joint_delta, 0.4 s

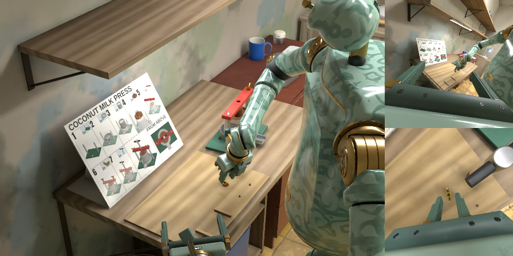R joints 32 58 -81 118 52 -97 -24, 297 -322 50, 21 -30 -93, -82 -58 -1, 30. L joints 3 51 -3 107 -69 79 -98, 380 225 343, 16 -98 -7, -99 -16 5, 110. Torso joints 506. Base. Camera 322 1128 1175, 5 -84 -54, -100 -5 -2

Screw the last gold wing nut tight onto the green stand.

R491482494442467553470470 B500500500
